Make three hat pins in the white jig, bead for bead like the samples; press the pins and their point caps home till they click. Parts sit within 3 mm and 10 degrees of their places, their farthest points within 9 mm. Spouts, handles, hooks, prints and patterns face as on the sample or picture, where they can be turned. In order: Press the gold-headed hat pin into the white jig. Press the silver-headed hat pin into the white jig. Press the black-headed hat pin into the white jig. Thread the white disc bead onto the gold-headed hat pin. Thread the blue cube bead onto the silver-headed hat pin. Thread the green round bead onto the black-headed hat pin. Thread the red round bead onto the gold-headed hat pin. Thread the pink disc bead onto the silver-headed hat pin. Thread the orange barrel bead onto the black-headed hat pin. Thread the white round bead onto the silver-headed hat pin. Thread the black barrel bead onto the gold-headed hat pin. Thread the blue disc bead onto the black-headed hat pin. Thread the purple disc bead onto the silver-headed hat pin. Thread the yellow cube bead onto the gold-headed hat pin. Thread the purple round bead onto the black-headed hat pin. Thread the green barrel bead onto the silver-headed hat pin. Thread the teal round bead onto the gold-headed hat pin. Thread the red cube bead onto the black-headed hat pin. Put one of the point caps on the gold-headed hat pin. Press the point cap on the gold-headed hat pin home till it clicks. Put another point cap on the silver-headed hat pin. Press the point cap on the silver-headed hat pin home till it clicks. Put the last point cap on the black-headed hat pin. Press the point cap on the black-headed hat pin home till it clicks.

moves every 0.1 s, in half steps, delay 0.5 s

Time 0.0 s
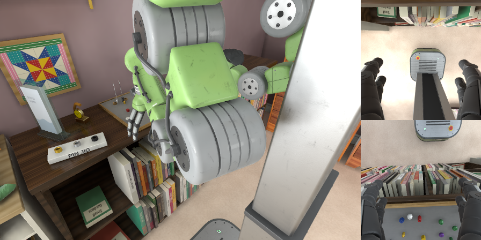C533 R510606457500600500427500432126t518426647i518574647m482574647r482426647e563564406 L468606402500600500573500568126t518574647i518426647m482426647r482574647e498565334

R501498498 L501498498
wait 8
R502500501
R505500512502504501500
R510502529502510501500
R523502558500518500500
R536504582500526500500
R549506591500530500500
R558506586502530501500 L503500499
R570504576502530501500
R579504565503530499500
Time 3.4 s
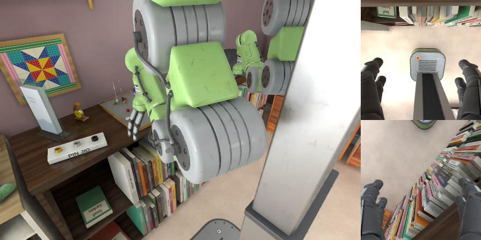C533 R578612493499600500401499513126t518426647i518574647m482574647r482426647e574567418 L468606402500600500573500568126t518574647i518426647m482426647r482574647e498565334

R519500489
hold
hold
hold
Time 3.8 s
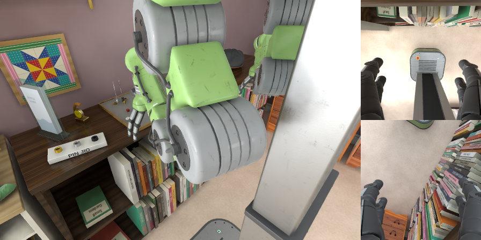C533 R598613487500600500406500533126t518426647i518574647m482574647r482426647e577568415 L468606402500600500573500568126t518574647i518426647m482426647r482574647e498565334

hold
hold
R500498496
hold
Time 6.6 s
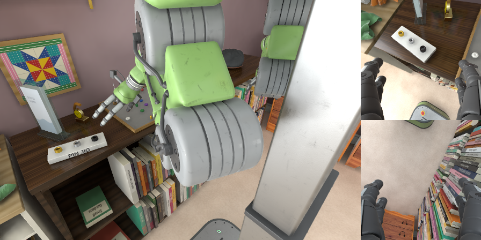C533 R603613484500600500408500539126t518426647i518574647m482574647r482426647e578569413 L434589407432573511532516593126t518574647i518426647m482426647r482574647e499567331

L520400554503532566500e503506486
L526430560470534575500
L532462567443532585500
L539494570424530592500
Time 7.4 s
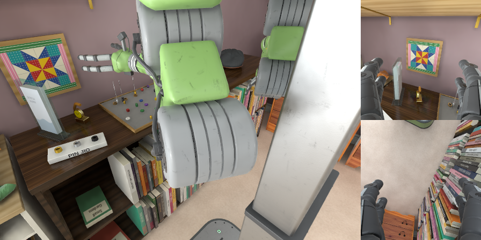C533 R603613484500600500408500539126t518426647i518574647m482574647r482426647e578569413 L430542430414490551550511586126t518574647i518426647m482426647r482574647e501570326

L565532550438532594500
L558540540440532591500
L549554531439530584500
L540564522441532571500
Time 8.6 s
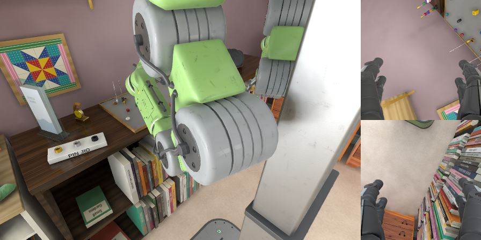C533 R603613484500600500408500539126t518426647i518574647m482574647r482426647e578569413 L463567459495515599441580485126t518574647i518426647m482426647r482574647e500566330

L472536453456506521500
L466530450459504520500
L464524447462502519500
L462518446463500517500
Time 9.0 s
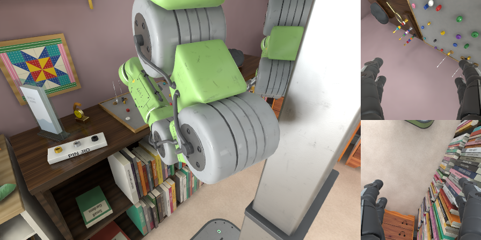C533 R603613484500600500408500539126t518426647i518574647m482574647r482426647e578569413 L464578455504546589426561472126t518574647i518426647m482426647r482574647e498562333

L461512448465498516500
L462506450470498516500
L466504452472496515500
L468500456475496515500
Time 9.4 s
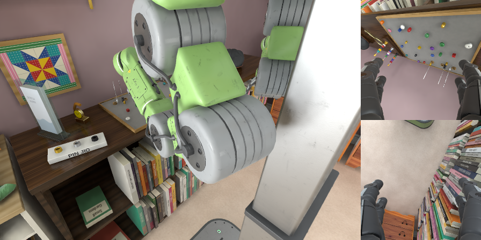C533 R603613484500600500408500539126t518426647i518574647m482574647r482426647e578569413 L459585447500568574418542461126t518574647i518426647m482426647r482574647e496561336

L473498460479496512500
L476496464482496509500
L479496470485496508500
L485496477488498505500
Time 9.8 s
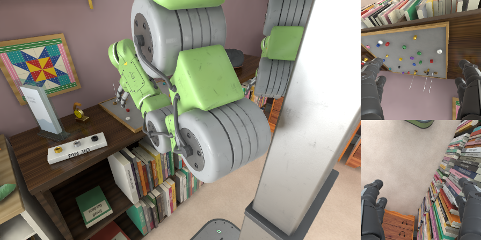C533 R603613484500600500408500539126t518426647i518574647m482574647r482426647e578569413 L451588436490583556414521453126t518574647i518426647m482426647r482574647e495561338

L490496484491498505500
L494498490
hold
hold
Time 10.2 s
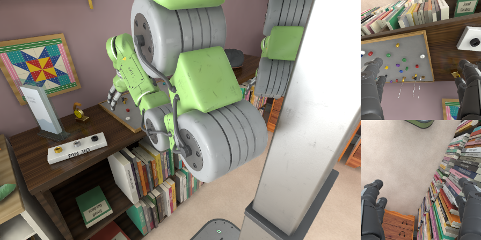C533 R603613484500600500408500539126t518426647i518574647m482574647r482426647e578569413 L445589428481589542414506449126t518574647i518426647m482426647r482574647e494560340

hold
hold
L502498496
L502496496
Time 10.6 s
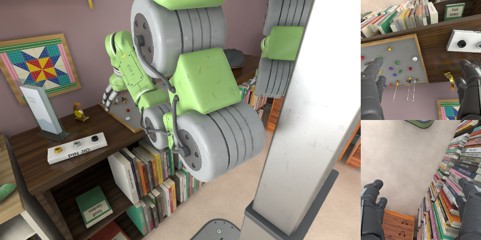C533 R603613484500600500408500539126t518426647i518574647m482574647r482426647e578569413 L442588424478591536415500447126t518574647i518426647m482426647r482574647e493560341

hold
L500498496
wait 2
B501499500
B504494500
R501500498 B510485501
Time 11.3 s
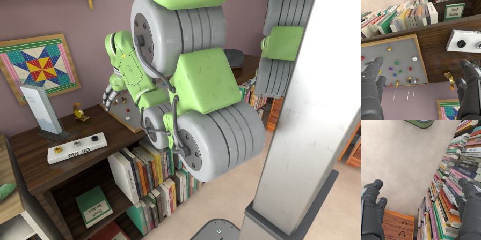C533 R603613484500600500408500539126t518426647i518574647m482574647r482426647e578569413 L442588424478591536415500447126t518574647i518426647m482426647r482574647e493560341

B516474502
B523464503
B528455503
B533448504
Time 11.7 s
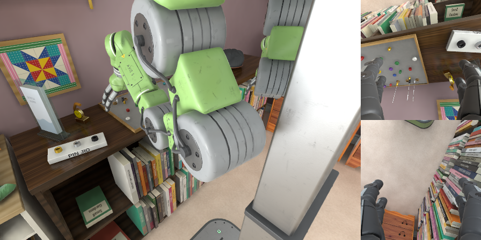C533 R603613484500600500408500539126t518426647i518574647m482574647r482426647e578569414 L442588424478591536415500447126t518574647i518426647m482426647r482574647e493560341

B536444504
B537442504
B537442504
B536444504
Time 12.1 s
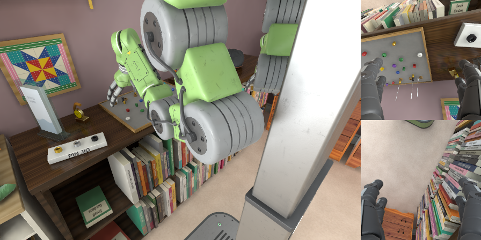C533 R606613497500600501408500538126t518426647i518574647m482574647r482426647e581569424 L445588435478590536415500447126t518574647i518426647m482426647r482574647e496560351

B534448504
L500498496 B529454503
B524462503
B519470502
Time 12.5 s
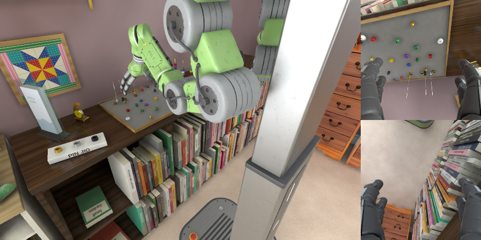C533 R611614525500600500407500537126t518426647i518574647m482574647r482426647e586569450 L451588462477591535416500446126t518574647i518426647m482426647r482574647e503560376

B513481502
B506491501
hold
hold
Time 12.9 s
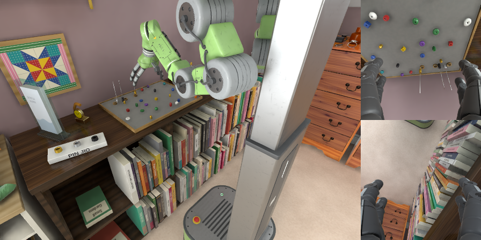C533 R616614550500600500407500536126t518426647i518574647m482574647r482426647e592569475 L456588485477591535416500445126t518574647i518426647m482426647r482574647e509560400

hold
hold
hold
hold
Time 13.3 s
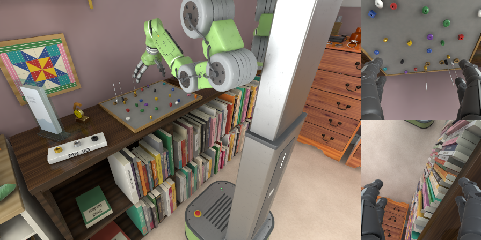C533 R617614558500600500407500536126t518426647i518574647m482574647r482426647e594569486 L458588493477591535417500445126t518574647i518426647m482426647r482574647e512560410

hold
hold
hold
L483492512502500501500t500495500i500505500m500505500r500495500e487502518
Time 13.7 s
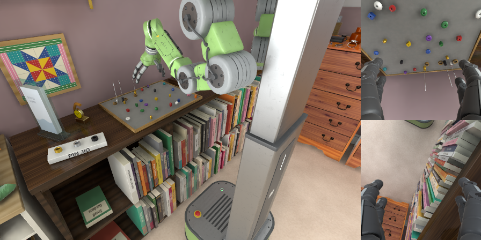C533 R617613557500600500407500536126t518426647i518574647m482574647r482426647e594569486 L457588491477591535417500445126t518574647i518426647m482426647r482574647e511560410

L466490533504502502500t500489500i500511500m500511500r500489500
L445494558509504504500t500488500i500512500m500512500r500488500
L431504573513504509500t500490500i500511500m500511500r500489500
L421512579519504511500t500493500i500511500m500511500r500489500
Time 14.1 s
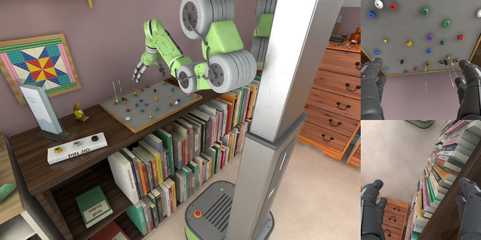C533 R617614558500600500407500536126t518426647i518574647m482574647r482426647e594569486 L457588492477591535417500445126t518574647i518426647m482426647r482574647e511560410

L419516579521506512500t500495500i500511500m500511500r500489500
L426518575521506512500t500495500i500511500m500511500r500489500
L432520567518506513500t500494500i500511499m500511499r500489499
L450524547t500493499i500511494m500511494r500489494
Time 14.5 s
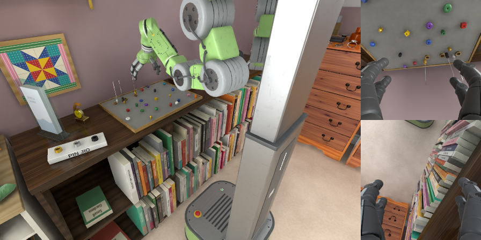C533 R617614558500600500407500536126t518426647i518574647m482574647r482426647e594569486 L447587503475588540416500446106t518561647i518439647m482439647r482561647e504561419

L470526530t500492500i500512490m500512490r500488490
L487518514t500491498i500513485m500513485r500487485
Lt500491495i500511489m500511489r500489489e497526505
Lt500491491i500510493m500510493r500490493
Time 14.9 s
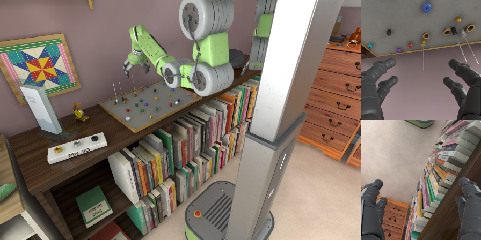C533 R617614558500600500407500536126t518426647i518574647m482574647r482426647e594569486 L434590518471581551414501450089t518555647i518450647m482450647r482550647e498562427

L502498496502500501500t500491489i500510498m500510498r500490498
Lt500489489i500506500m500506500r500494500
Lt500490493i500505500m500505500r500495500
L499498497t500492496i500503500m500503500r500497500
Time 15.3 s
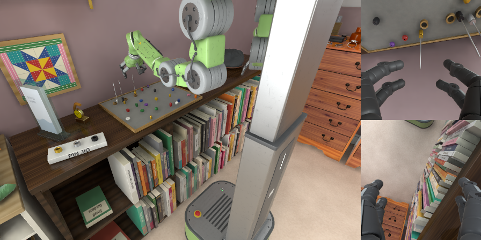C533 R617614558500600500407500536126t518426647i518574647m482574647r482426647e594569486 L428595524470579553413500451062t518545646i518467635m482467635r482533635e493563431

Lt500492499
L498498499t500496499i500502499m500502499r500498499
L489502517t500493497i500509495m500509495r500491495
L478512536t500498500i500501500m500501500r500499500
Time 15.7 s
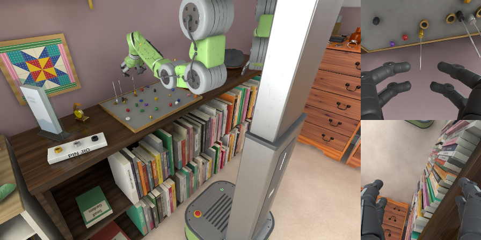C533 R617614558500600500407500536126t518426647i518574647m482574647r482426647e594569486 L428594524470579554413500451037t518530632i518477631m482477631r482523631e493565431

L473542547t500496499i500506498m500506498r500494498
L476572544t500501502i500495503m500495503r500505503
L485592526
L496594507t500501501
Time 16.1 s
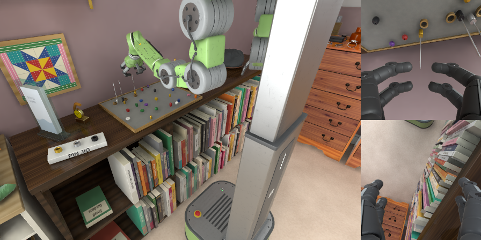C533 R617614558500600500407500536126t518426647i518574647m482574647r482426647e594569486 L427594524469579554413500451028t518523630i518479630m482479630r482521630e493565431

L502578496
L503554495
L502526496
hold
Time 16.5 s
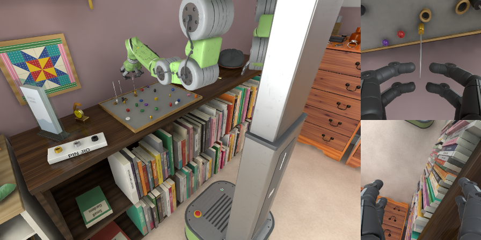C533 R617614558500600500407500536126t518426647i518574647m482574647r482426647e594569486 L422607534470579553413500451024t518521631i518481630m482481630r482519630e488564439

hold
L501512498
L500524500
L501530498
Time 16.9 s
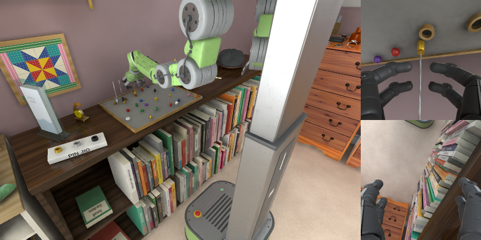C533 R617613557500600500407500536126t518426647i518574647m482574647r482426647e594569486 L422619534470579554413500451026t518521631i518479631m482479631r482521631e488568439

L499522497
L500516496
hold
hold
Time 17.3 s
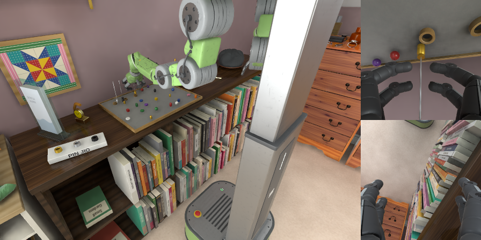C533 R617614558500600500407500536126t518426647i518574647m482574647r482426647e594569486 L422621534470579554413500451026t518521631i518479631m482479631r482521631e488568439

L501498498t500495500i500503500m500503500r500497500
Lt500493500i500505500m500505500r500495500
Li500505500m500505500r500495500
Li500505500m500505500r500495500
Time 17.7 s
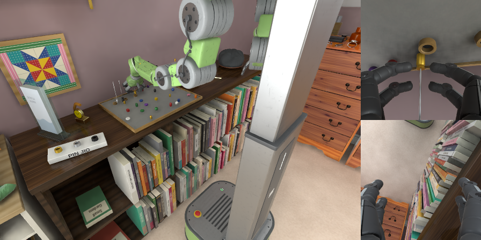C533 R617614558500600500407500536126t518426647i518574647m482574647r482426647e594569486 L422626534470579554413500451026t518521631i518479631m482479631r482521631e488569439

Lt500498500i500505500m500505500r500495500
Lt500498500i500505500m500505500r500495500
Lt500497500i500505500m500505500r500495500
Lt500502500i500501500m500506500r500494500
Li500500499m500506499r500494499
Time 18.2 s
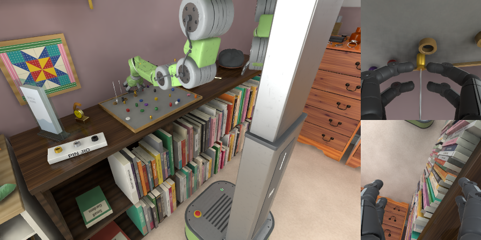C533 R617614558500600500407500536126t518426647i518574647m482574647r482426647e594569486 L422626534469579554413500451016t518515631i518483631m482483631r482517631e488569439

Lm500506499r500494499
Lt500497499i500504498m500502499r500498499
Lt500494498i500508497m500504497r500496497
Lt500492496i500512494m500508494r500492494
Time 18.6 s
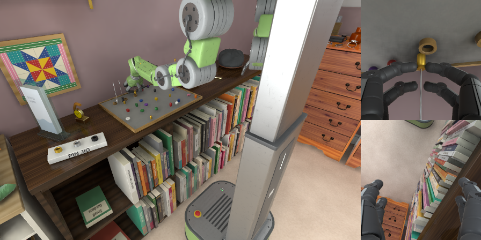C533 R617614558500600500407500536126t518426647i518574647m482574647r482426647e594569486 L422626534469579554413500451010t518513631i518487631m482488631r482512631e488569439

Lt500492496m500509494r500491494
Li500512494
hold
hold
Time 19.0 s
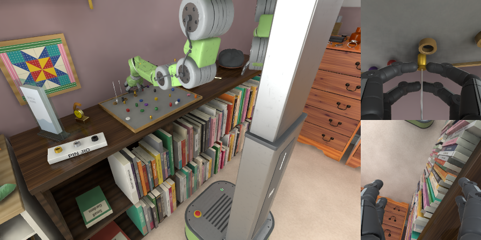C533 R617614558500600500407500536126t518426647i518574647m482574647r482426647e594569486 L422626534470579554413500451011t518515631i518488631m482493631r482507631e488569439

L505478489
L512460475
L527456449
L540468422e545528435
L538482399e549534422
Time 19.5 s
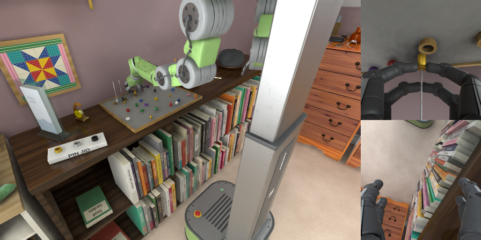C533 R617614558500600500407500536126t518426647i518574647m482574647r482426647e594569486 L422626534469579554413500451008t518513631i518489631m482494629r482506629e488569439

L524490387e548530419
L500496382
L480498381
L460498385
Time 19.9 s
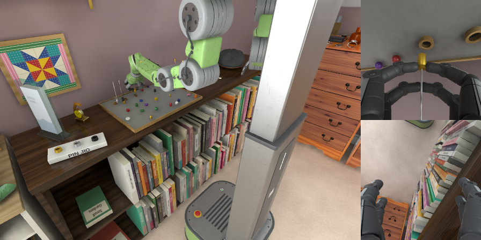C533 R617614558500600500407500536126t518426647i518574647m482574647r482426647e594569486 L425620530469579554413500450008t518513631i518489631m482494629r482506629e491570434

L450496389
L443496390
L443496390
L442496391
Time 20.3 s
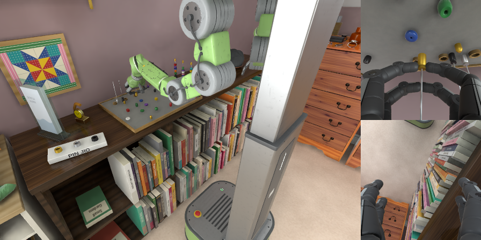C533 R617613557500600500407500536126t518426647i518574647m482574647r482426647e594569486 L429617505469578554413500451008t518513631i518489631m482494629r482506629e503577415

L441496393
L441496393
L441496393
L443496394
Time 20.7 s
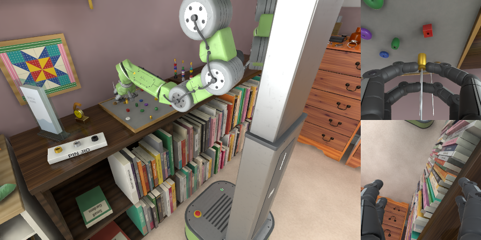C533 R617614558500600500407500536126t518426647i518574647m482574647r482426647e594569486 L420617485470578554413500451008t518513631i518489631m482494629r482506629e503577410

L443494394
L443494394
L441496393
L441496393
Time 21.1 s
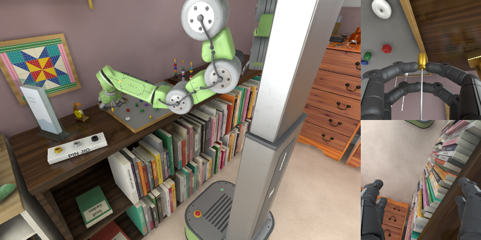C533 R617613557500600500407500536126t518426647i518574647m482574647r482426647e594569486 L406616461470578554413500451008t518513631i518489631m482494629r482506629e498577405

L443496394
L443494394
L444496395
L446498400
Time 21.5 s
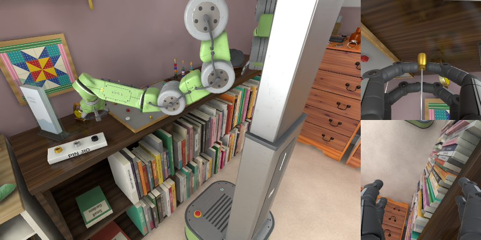C533 R617613557500600500407500536126t518426647i518574647m482574647r482426647e594569486 L396615442470578554413500451008t518513631i518489631m482494629r482506629e491575402

L451500409
L463506431
L478510454
L493508479
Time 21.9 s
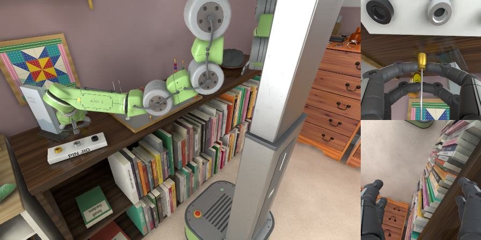C533 R617613557500600500407500536126t518426647i518574647m482574647r482426647e594569486 L383615420470578554413501451008t518513631i518489631m482494629r482506629e479571395

L499500493
hold
hold
hold
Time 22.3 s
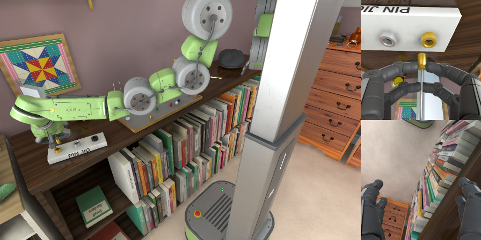C533 R616613557500600500407500536126t518426647i518574647m482574647r482426647e594569486 L373615402470578555413501451008t518513631i518489631m482494629r482506629e467565387

hold
L502498501
hold
hold
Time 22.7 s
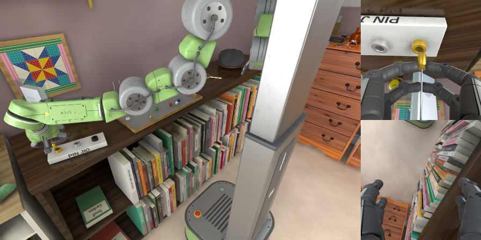C533 R616613557500600500407500536126t518426647i518574647m482574647r482426647e594569486 L371616399470579554413500451008t518513631i518489631m482494629r482506629e465564386

hold
L505506503
L509512504
L507516504
L504514500
L503514499
L503512499
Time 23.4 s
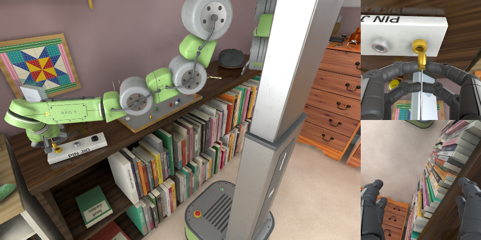C533 R616613557500600500407500536126t518426647i518574647m482574647r482426647e594569486 L371616400469579554413500451008t518513631i518489631m482494629r482506629e465564386

L502508501
hold
hold
hold
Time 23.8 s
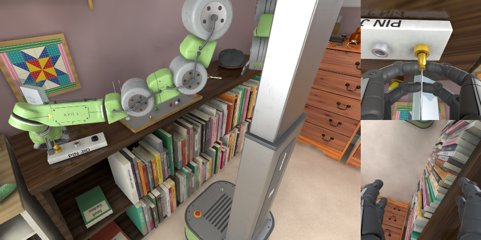C533 R616613557500600500407500536126t518426647i518574647m482574647r482426647e594569486 L372619400470579554413500451008t518513631i518489631m482494629r482506629e466566386

L502506501t500487492i500519487m500516490r500484490
L502516501t500481486i500528477m500524480r500476480
L502522501t500479484i500530474m500527477r500473477
L502530501i500531474
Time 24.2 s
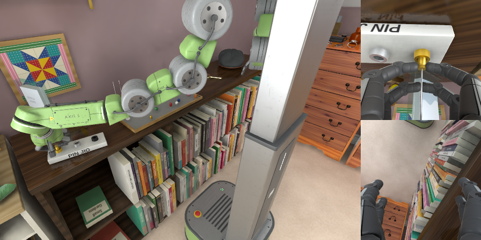C533 R616613557500600500407500536126t518426647i518574647m482574647r482426647e594569486 L372622400470579554413500451008t518513631i518489631m482494629r482506629e466566386

hold
L502528501i500531476
hold
L502526501
